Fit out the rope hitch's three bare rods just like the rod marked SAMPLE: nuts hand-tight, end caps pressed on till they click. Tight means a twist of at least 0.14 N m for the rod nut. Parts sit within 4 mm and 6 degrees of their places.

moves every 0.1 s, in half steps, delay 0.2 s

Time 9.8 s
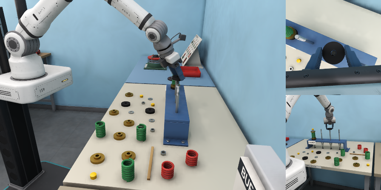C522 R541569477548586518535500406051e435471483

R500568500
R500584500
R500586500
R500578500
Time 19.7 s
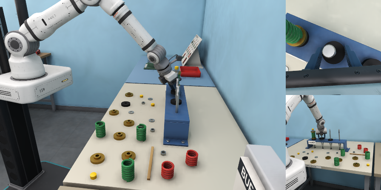C522 R544597502549585518535500406051e446485495

hold
hold
R499498502499500502514
hold
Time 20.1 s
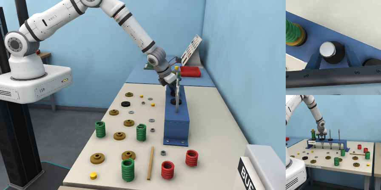C522 R544599501549585518535500406051e447486495

R500498500500500500500
hold
R500500500
hold
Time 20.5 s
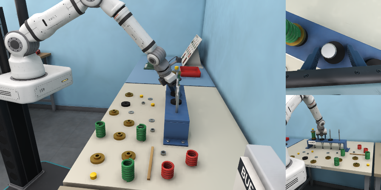C522 R544599502548586518535500406065e447486495

hold
hold
R491496496
R477490493
R454480488499496502500
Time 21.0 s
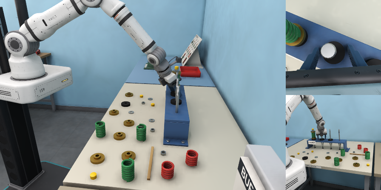C522 R544599502548586518535500406065e447486495

R434476489497488501508
R413484508493464505500
R399496532489440508500
R394508555487422509500
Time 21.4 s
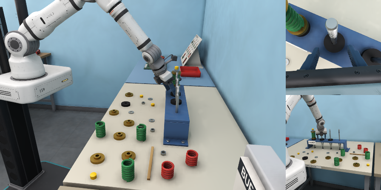C522 R536595500547586519539499408065e442479494

R394514561489414508500
R394522561491408509500
R394528556496404509500
R394536552501402507500
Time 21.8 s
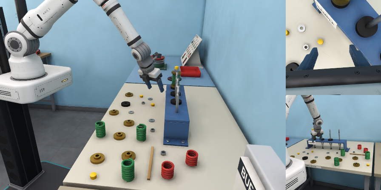C522 R515596509531590531577495437073e437472494

R392540546507402508500
R393546540512404508500
R396552533515408510500
R419560524514426507500
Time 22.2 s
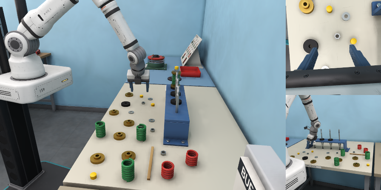C522 R493603519502591542600498499073e439473497

R445564513513450506500
R470554505507476504500
R488536501
R497516501500498500500
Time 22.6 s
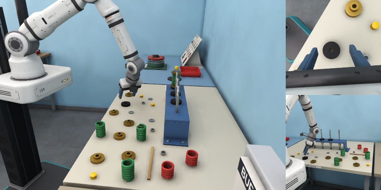C522 R477614524475586544587500549073e445483499

hold
hold
hold
R500508500
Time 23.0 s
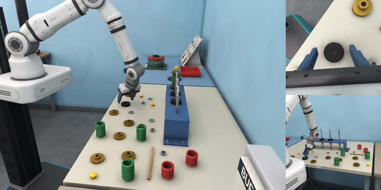C522 R475619524473586544585500552073e448487499

R500518500500500500488
R500524500
R499522502
R499514502
